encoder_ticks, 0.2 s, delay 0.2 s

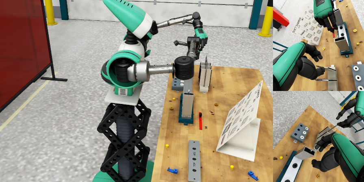R joints 98 2 -86 89 93 -58 3, 352 228 274, 1 0 -100, 8 100 0, 32, tips 15 23 124, 24 71 125, 6 70 125, -10 40 66, -22 39 60. L joints 87 88 -68 92 123 -88 -57, 402 417 316, -1 -1 -100, -40 91 0, 24, tips 15 -28 124, 24 -66 125, 6 -66 125, -10 -40 66, -21 -39 60. Torso joints 345. Base. Camera 289 -1487 1012, -14 86 -49, 99 16 0
3163,2072,1073,3063,3111,1391,2078,32,15,23,124,24,71,125,6,70,125,-10,40,66,-22,39,60,3039,3046,1272,3090,3448,1043,1395,24,15,-28,124,24,-66,125,6,-66,125,-10,-40,66,-21,-39,60,345,0,0,2048

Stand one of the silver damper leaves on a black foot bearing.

3254,2220,1140,3194,3172,1310,2177,32,15,23,124,24,71,125,6,70,125,-10,41,65,-21,39,60,3024,2820,1260,2830,3418,909,1126,24,15,-28,124,24,-66,125,6,-67,125,-10,-40,66,-21,-39,59,345,0,0,2048
